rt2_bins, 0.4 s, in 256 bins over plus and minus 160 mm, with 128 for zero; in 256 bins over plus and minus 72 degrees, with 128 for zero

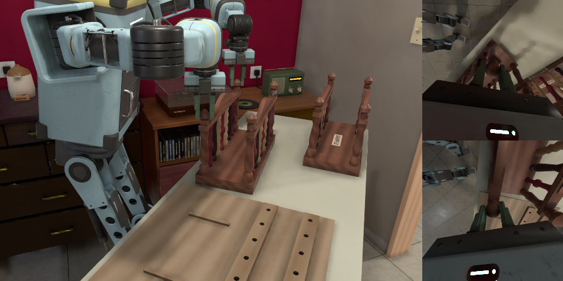R 327 -176 227, 0 0 -100, 100 7 0, 28. L 430 166 230, 0 0 -100, 98 22 0, 28. Base. Camera 373 -1125 585, -3 91 -42, 100 4 2

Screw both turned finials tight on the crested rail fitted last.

0 128 128 128 128 128 128 255 128 128 127 128 128 44 255 128 128 128
